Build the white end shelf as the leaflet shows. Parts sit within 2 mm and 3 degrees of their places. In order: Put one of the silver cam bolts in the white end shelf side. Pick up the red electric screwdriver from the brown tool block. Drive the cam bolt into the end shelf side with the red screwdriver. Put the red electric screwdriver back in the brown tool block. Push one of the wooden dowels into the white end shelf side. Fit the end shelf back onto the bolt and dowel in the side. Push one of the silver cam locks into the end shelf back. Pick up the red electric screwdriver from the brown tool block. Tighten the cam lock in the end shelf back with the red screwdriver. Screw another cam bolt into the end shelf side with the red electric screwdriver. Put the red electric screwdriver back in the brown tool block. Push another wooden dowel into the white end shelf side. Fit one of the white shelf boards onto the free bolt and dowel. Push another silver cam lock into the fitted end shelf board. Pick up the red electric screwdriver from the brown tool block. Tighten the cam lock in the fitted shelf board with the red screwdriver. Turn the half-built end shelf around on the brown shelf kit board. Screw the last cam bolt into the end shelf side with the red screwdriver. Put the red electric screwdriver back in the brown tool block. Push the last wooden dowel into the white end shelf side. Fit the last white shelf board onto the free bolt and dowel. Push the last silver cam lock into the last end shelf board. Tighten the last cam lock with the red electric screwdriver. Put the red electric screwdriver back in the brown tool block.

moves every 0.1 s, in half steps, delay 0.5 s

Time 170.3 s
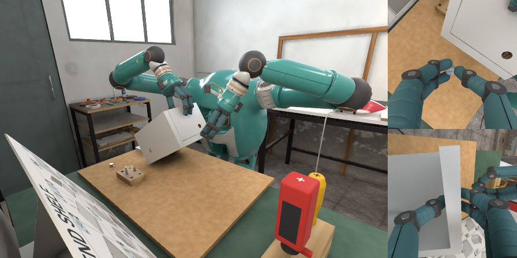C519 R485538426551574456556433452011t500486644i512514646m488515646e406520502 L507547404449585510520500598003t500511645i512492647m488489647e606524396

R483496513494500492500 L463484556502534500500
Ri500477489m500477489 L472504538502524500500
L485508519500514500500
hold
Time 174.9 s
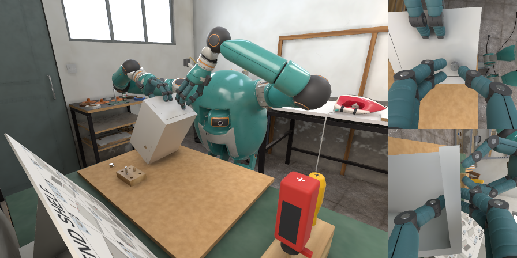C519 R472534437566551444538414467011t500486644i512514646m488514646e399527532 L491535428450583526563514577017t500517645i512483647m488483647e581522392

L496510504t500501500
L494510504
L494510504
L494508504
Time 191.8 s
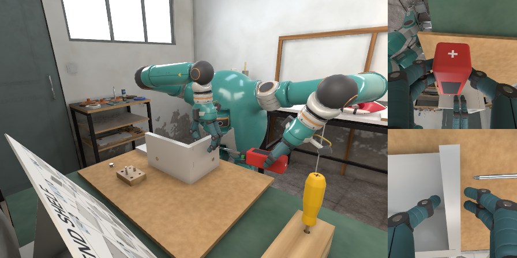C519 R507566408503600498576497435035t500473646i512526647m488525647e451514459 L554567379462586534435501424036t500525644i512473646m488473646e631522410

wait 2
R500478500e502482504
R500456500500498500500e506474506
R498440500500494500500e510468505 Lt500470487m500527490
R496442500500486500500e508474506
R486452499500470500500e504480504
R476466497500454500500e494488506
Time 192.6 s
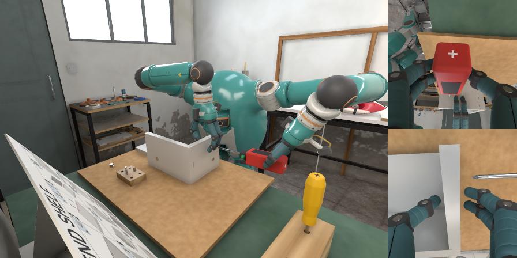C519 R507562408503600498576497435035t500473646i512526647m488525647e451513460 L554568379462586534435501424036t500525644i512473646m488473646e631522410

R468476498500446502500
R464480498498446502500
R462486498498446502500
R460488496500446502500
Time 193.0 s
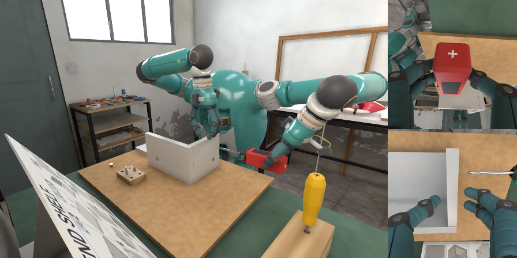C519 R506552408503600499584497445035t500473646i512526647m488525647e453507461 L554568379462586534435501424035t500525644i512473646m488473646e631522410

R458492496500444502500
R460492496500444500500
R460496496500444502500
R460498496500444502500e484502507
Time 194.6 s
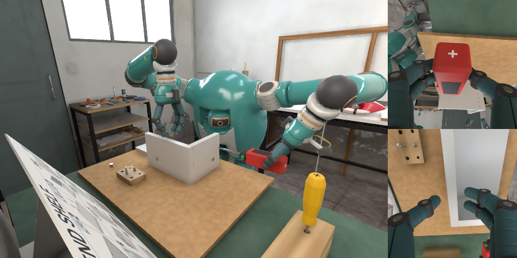C519 R478551405500600500565500576035t500473646i512526647m488525647e439512466 L554568379462586534435501424035t500525644i512473646m488473646e631522410

R502550500
R502548500
R500544500
R500538500
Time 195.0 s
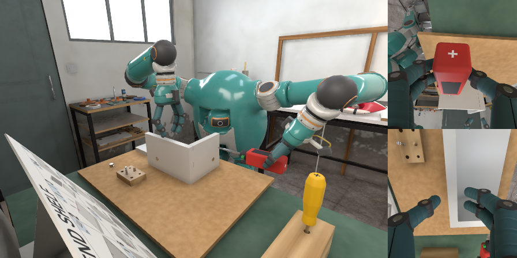C519 R478554405500600500565500576035t500473646i512526647m488525647e439513466 L554568379462586534435501424035t500525644i512473646m488473646e631522410

R500522500
hold
hold
hold
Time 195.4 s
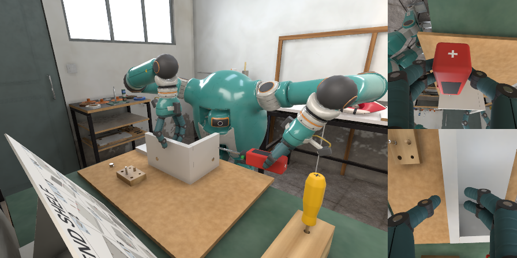C519 R479563405499600500566500575035t500473646i512526647m488525647e437519465 L554568379462586534435501424035t500525644i512473646m488473646e631522410

Rt500509500i500491500m500491500
Rt500513500i500488500m500488500
Rt500513500i500487500m500488500
Rt500505498i500496499m500496499
Rt500513494i500491496m500490496
Rt500523488i500483492m500483492
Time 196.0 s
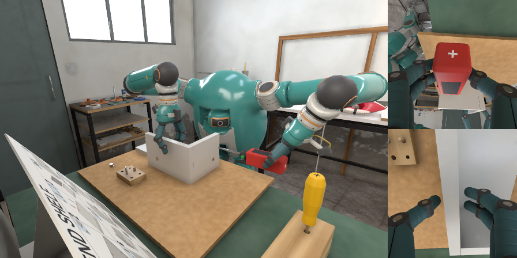C519 R479566405499600500566500575032t500475646i512524647m488524647e437521465 L554568379462586534435501424035t500525644i512473646m488473646e631522410

Rt500527485i500480490m500480490
Rt500528484i500479490m500478490
Rt500528483i500478489m500478489
Ri500478490
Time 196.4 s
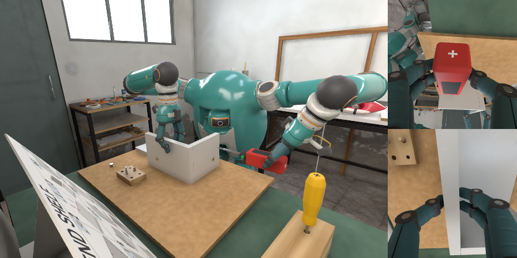C519 R479566405499600500566500575015t500483646i512516647m488516647e437521465 L554568379462586534435501424035t500525644i512473646m488473646e631522410

hold
hold
hold
R500496502
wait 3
R500480500515500487500 L522498503
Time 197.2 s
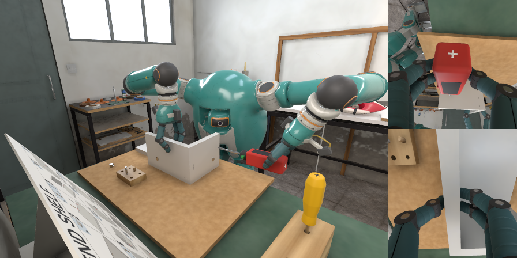C519 R479566405499600500566500575011t500486644i512514646m488514646e437521465 L554568379462586534435501424035t500525644i512473646m488473646e631522410

R498464498529500474500 L546498504
R500452498521502479500e525480489 L572498504
R500452500508508494500t500524487i500475487m500474487e516462499 L588498505
R502454504502522500500t500522489i500473486m500472486e505456510 L595498507
R504466508500536498500e489474515 L591498507
R507476512500546498500t500520490i500471485m500470484e481486515 L572498504
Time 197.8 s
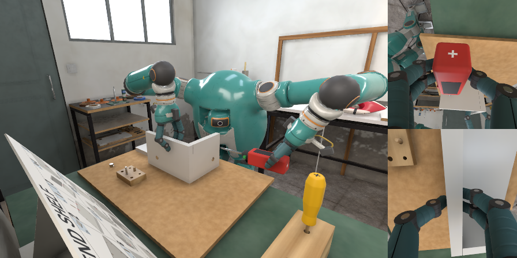C519 R478562405511599513565483574011t500488643i512517647m488517647e439521464 L560568380462586534435501424035t500525644i512473646m488473646e633520413

R507486516502550498500e477490517 L550500503
R509486516502550496500 L526498503
R509488518502550496500
R509492520502550498500
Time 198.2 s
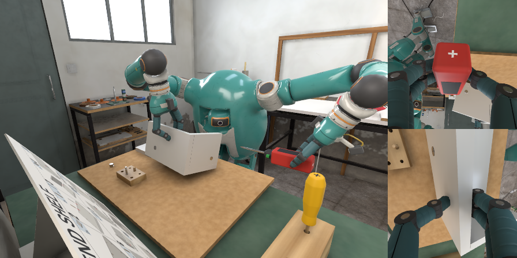C519 R479554406514598511578483560011t500489642i512518648m488518648e440514465 L580568381461586534435501424035t500525644i512473646m488473646e640511424

R511492519502550498500
R513492519502550498500e481486521
R513492521500550496500t500520491i500471484
R513494521500550496500
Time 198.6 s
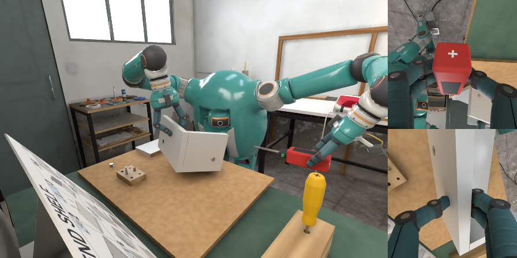C519 R481553409517598506593482532011t500489642i512518648m488518648e435512469 L585567381462586534435501424035t500525644i512473646m488473646e641508427

R511496521502550498500
R511496521502550498500
R513496521500550498500
R513496523498550496500
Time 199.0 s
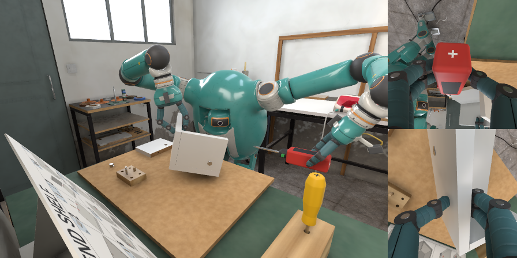C519 R484553413518598498598482491011t500489642i512517648m488518648e430510473 L585568381462586534435501424035t500525644i512473646m488473646e641508427

R513496523498550496500
R513496521500550498500t500520492
R515496519500550498500
R515498521498550498500
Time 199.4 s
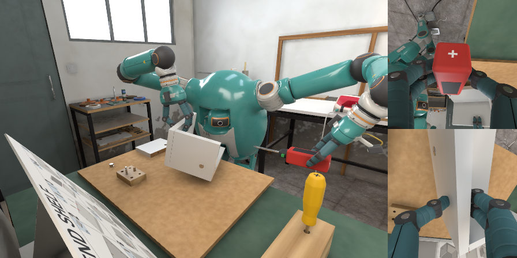C519 R486553417517598493590482460011t500489642i512517648m488517648e428508476 L584568381462586534435501424035t500525644i512473646m488473646e641509427

R513498521498550498500
R513498521498550496500
R513498521498550496500t500519491
R513498521498550498500
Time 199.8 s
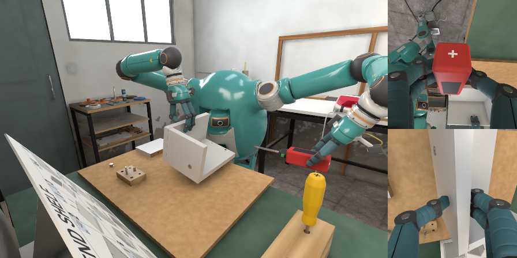C519 R490554422512598486566482427011t500489643i512517648m488517648e427505479 L584568381462586534435501424035t500525644i512473646m488473646e641509427

R513498519498550498500t500518492i500473485m500472484e516472503
R513496519498550498500
R513496519498550500500
R511498517498550500500
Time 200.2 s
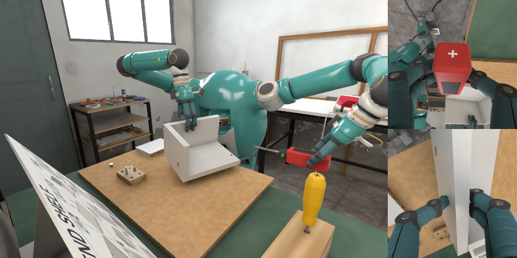C519 R492555426508598483539481410012t500488643i512517647m488517648e427501480 L584568381462586534435501424035t500525644i512473646m488473646e641509427

R511498515498550500500
R509498514496550500500
R509498512496548500500
R506504508496538500500e520484497
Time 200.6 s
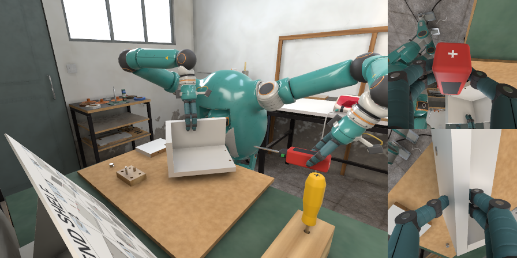C519 R495555430500598481499481402012t500488643i512517647m488517647e431496480 L584568381462586534435501424035t500525644i512473646m488473646e641508427

R504512506498528500500t500517493e516490495
R500522504500514500500e508502494
R500526502502504500500e502510492
R498522500508500496500e497518490
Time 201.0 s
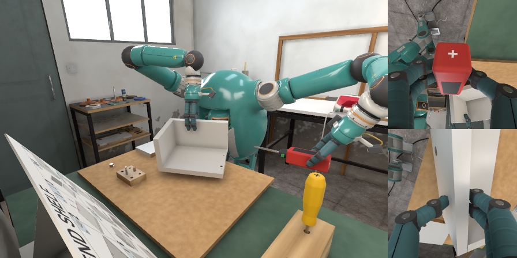C519 R497556432494598482468481407012t500488644i512517647m488517647e435493479 L584568381462586534435501424035t500525644i512473646m488473646e641508427

R500512498514500491500e495520490
R500508498518500491500e495524488
R500510498518500491500t500520491i500476487m500475486e497524488
R500504500512500495500e502512492
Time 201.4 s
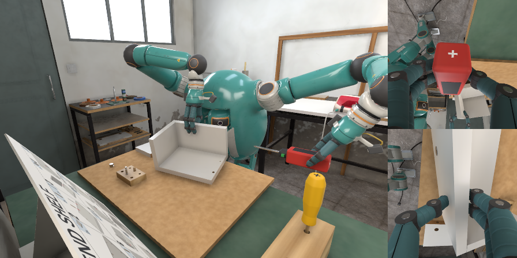C519 R497562433493599485456484412012t500487644i512516647m488516647e437493477 L584568381462586534435501424035t500525644i512473646m488473646e641509427

Rt500523489i500478488m500477488
hold
hold
hold
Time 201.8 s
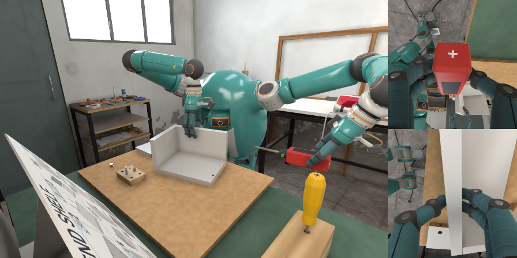C519 R497565433499600497456497410012t500484646i512513646m488513645e435499475 L584568381462586534435501424035t500525644i512473646m488473646e641509427

hold
hold
R498496500 L502496502
hold
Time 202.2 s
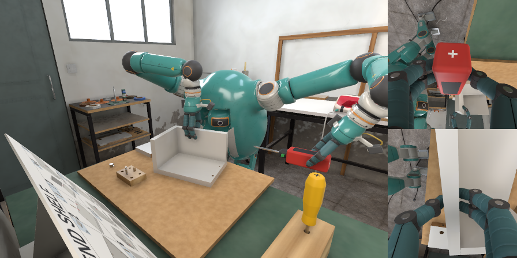C519 R497565433500600499456499410012t500484646i512513645m488513645e435499474 L584568381462586534435501424035t500525644i512473646m488473646e641508427

R500496500
L500498500
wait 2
R500500500502500500500t500513495i500489495m500488495
Rt500499500i500499500m500499500
Rt500499500i500501500m500501500
R500498502t500498500i500503500m500503500
Rt500497500i500504500m500504500
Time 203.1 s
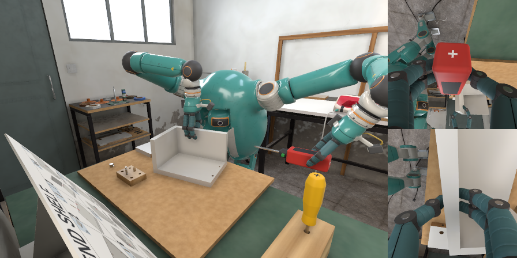C519 R497565433500600499456499410012t500484646i512513645m488513645e435499474 L585567381462586534435501424035t500525644i512473646m488473646e641508427

Rt500492499i500509500m500509500
Rt500492499i500509500m500509500
Ri500507501
Rm500504501
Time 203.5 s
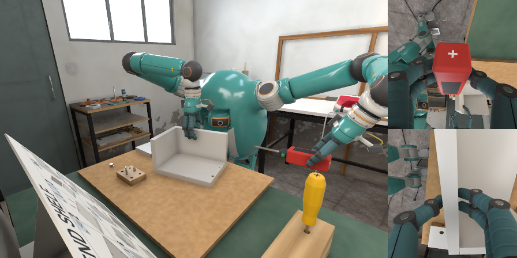C519 R497565433500600500456500410017t500481646i512515646m488515646e436499474 L585567381462586534435501424035t500525644i512473646m488473646e641508427

hold
Ri500501500
hold
hold
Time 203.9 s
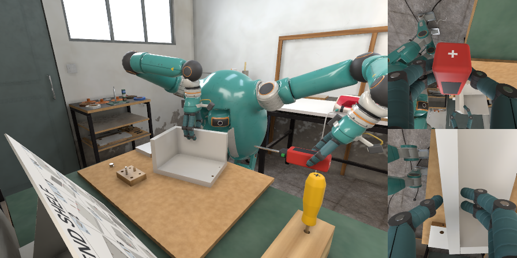C519 R497565433500600500456500410032t500474645i512523646m488523646e436499474 L585567381462586534435501424035t500525644i512473646m488473646e641508427

hold
hold
hold
R498502500
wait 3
R500478500t500508500i500495500m500494500
R500452500t500509500
R498432498500504500500t500504500i500495500m500494500e509464516
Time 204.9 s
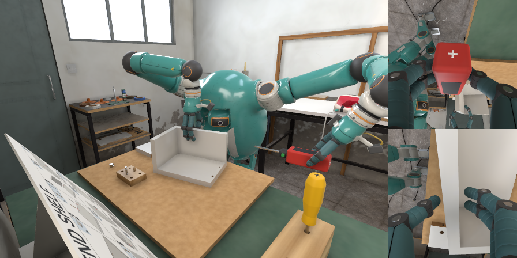C519 R497566433500600500456500410036t500473645i512526647m488526647e435500474 L585567381462586534435501424035t500525644i512473646m488473646e641508427

R494424496500510502500t500504500i500495500m500494500
R475422483502524506500i500495500 Lt500471488m500528489
R450426469502538508500t500506499i500496499m500495499
R430446456505546510500t500501500i500498500m500499500
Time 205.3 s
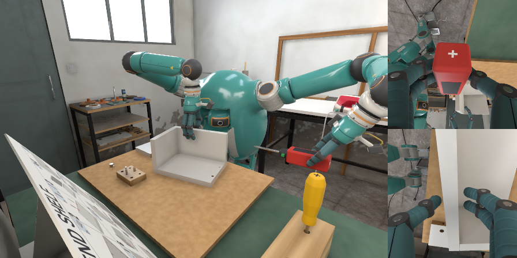C519 R497561433500600500455500410027t500479645i512523647m488522647e436498475 L585567381462586534435501424035t500525644i512473646m488473646e641508427

R417466448505550512500
R411488445505550512500e510500493
R409504443503548512500e511506485
R411518443503546512500e511518479
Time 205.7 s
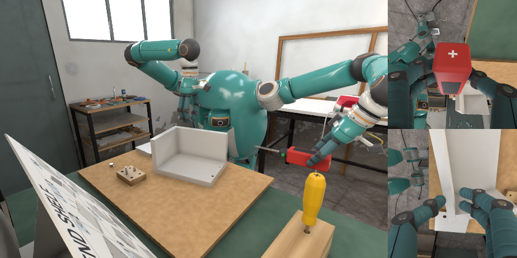C519 R492545429497600501441499419017t500483645i512517646m488517647e438490478 L585567381462586534435501424036t500526645i512473646m488473646e641508427

R413528445503546512500e513526473
R415540446505546512500e516536467
R421548450503544510500e516540465
R427564454503540510500
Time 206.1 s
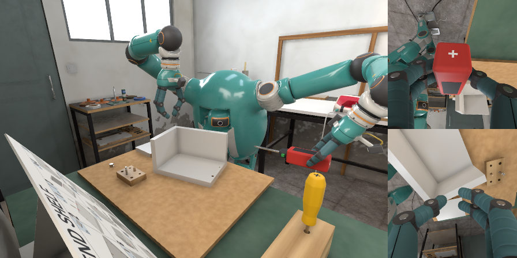C519 R473541418491599507416496446017t500483645i512517647m488516647e439490477 L585567381462586534435501424036t500526645i512473646m488473646e641508427

R434574459503538510500
R448584469503534510500
R463586476500530508500
R479574485500522506500
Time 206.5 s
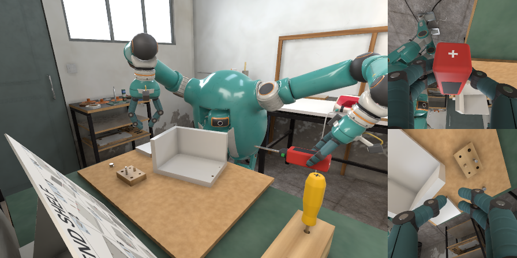C519 R452550405487598515402490481017t500483645i512517647m488516647e443498470 L585567381462586534435501424036t500526645i512473646m488473646e641508427

R490554493500512502500
R496528498500506502500
hold
R502500500498500500500
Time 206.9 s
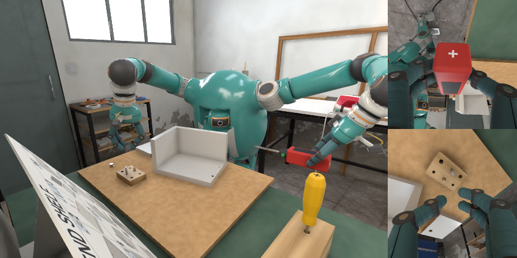C519 R443566400486597520401485502017t500483645i512517647m488516647e446511462 L585567381462586534435501424036t500526645i512473646m488473646e641508427

hold
hold
R500512502
R500524504498498500500e490498503
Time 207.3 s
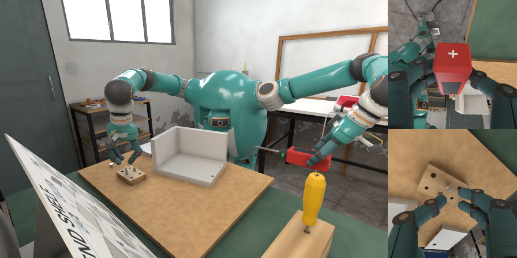C519 R441573399486597522402483509017t500483645i512517647m488516647e447516461 L585567381462586534435501424036t500526645i512473646m488473646e641508427

R500528502
R500522500
R500516500
hold
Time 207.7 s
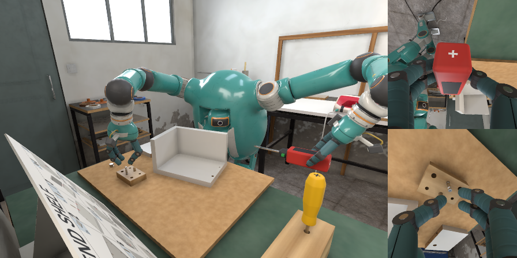C519 R441574399486597521402484509017t500483645i512517647m488516647e446516461 L585567381462586534435501424036t500526645i512473646m488473646e641508427

hold
hold
Rt500504500i500495500m500495500
hold
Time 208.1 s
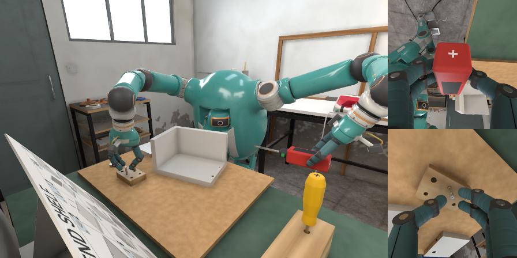C519 R441579399486597520402484508017t500483645i512517647m488516647e445517462 L585567381462586534435501424036t500526645i512473646m488473646e641508427

Rt500504500i500495500m500494500
Rt500504500i500495500m500494500
Rt500504500i500495500m500494500
Rt500504501i500495500m500494500
Rt500504501i500495500
Ri500498500
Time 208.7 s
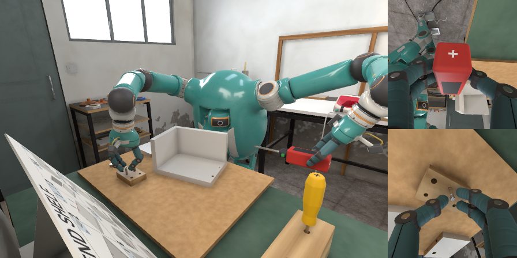C519 R441579399486597520402484508009t500486645i512512647m488512647e445517462 L585567381462586534435501424036t500526645i512473646m488473646e641508427

Rt500503498i500497498m500498498
Rt500505497i500495497m500496498
Rt500504497
Rt500505498i500494498m500496499
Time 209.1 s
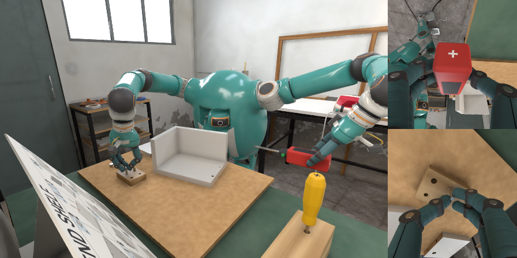C519 R441579399486597520402484508000t500490646i512508647m488505647e445517462 L585567381462586534435501424036t500526645i512473646m488473646e641508427

hold
hold
R500482502
R504464500
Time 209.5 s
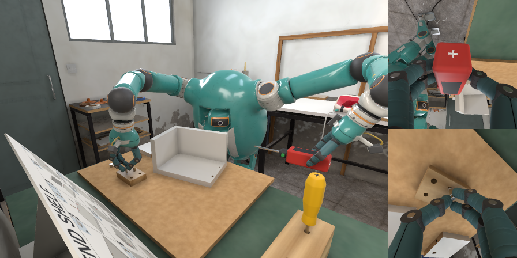C519 R441579399486597520402484508000t500492645i512508647m488502646e445517462 L585567381462586534435501424036t500526645i512473646m488473646e641508427

R518462491
R537472484500498500500
R563478487500496500500
R584478496500496500500
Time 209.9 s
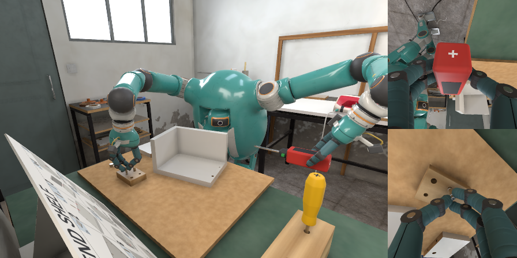C519 R441578399486597520402484508000t500492645i512507647m488501646e445516462 L585567381462586534435501424036t500526645i512473646m488473646e641508427

R596480505500496500500
R599484511500496500500e534476496 Le500500500
R599486513500494500500e536474496
R597488515502494500500
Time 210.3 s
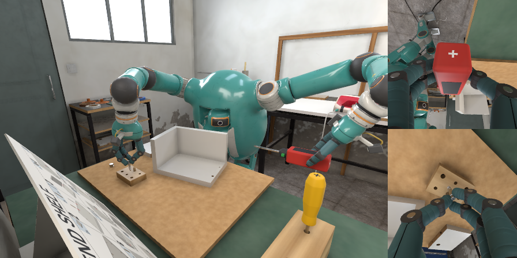C519 R449571397485597520402484507000t500492645i512507647m488501646e451514460 L585567381462586534435501424036t500526645i512473646m488473646e641508427

R597492517502494498500
R599496517500492498500
R599498519500492500500
R597500521500490500500
